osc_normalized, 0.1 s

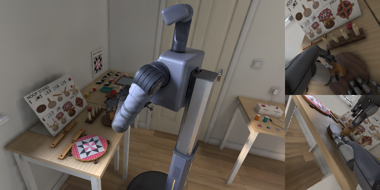R 377 -86 826, 16 26 -95, 48 82 31, 30, tips 56 104 74, 27 143 97, 4 154 102, -18 145 98, -40 121 88. L 459 35 931, 0 0 -100, -76 -65 0, 30, tips 15 -23 125, 24 -68 126, 7 -68 126, -10 -40 66, -22 -39 59. Base. Camera -254 792 1650, 46 -75 -48, -83 -56 8

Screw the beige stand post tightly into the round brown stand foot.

[0.000, 0.000, 0.000, 0.000, 0.000, 0.000, 0.70, 0.000, 0.000, 0.000, 0.000, 0.000, 0.000, 0.005, -0.016, 0.007, 0.000, 0.000, 0.000, 0.000, 0.000, 0.000, -0.005, -0.001, 0.002, 0.000, -0.002, -0.097, 0.70, 0.000, -0.027, -0.006, -0.005, -0.014, -0.005, 0.000, -0.012, -0.004, 0.000, 0.000, 0.000, 0.000, 0.000, 0.000, 0.000, 0.000, 0.000]
